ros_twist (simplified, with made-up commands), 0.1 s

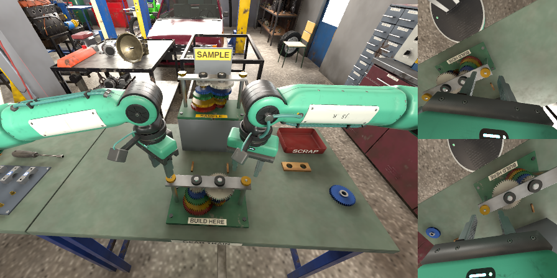R 420 -114 227, 1 0 -100, 36 93 0, 48. L 433 118 226, 0 0 -100, 64 77 0, 48. Base. Camera 138 -2 607, 73 -2 -68, -3 -100 0

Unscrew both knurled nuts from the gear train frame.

right_twist: {linear: {x: 0.016, y: -0.022, z: -0.114}, angular: {x: 0.00, y: 0.00, z: -0.53}}
right_gripper: {position: 0.048}
left_twist: {linear: {x: 0.021, y: -0.028, z: -0.107}, angular: {x: -0.01, y: 0.00, z: -0.61}}
left_gripper: {position: 0.048}
cmd_vel: {linear: {x: 0.000, y: 0.000}, angular: {z: 0.00}}
